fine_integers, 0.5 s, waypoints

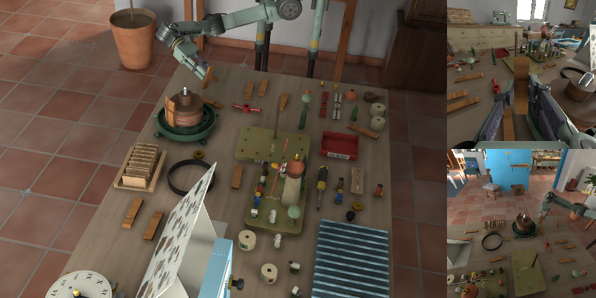R 791 -250 172, 49 80 -34, 86 -50 6, 27. Base. Camera 2412 197 1251, -73 -16 -66, -24 97 2
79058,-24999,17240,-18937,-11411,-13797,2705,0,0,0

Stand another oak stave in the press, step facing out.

82685,-34455,14744,-20019,-5703,-18219,1725,-1,-11,1
